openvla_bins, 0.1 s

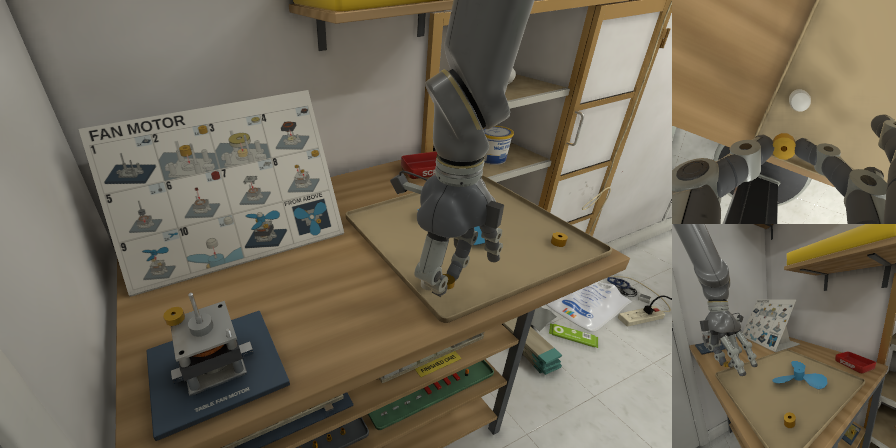R 174 81 640, 7 82 56, 69 -45 57, 19, tips 0 -22 175, 30 95 176, 0 20 177, -30 98 175. Base. Camera 488, -5 -84 -55

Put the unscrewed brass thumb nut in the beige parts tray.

135 130 133 129 134 132 8 128 128 128 128 128 128 128 128 128 128 128 128 128 128 128
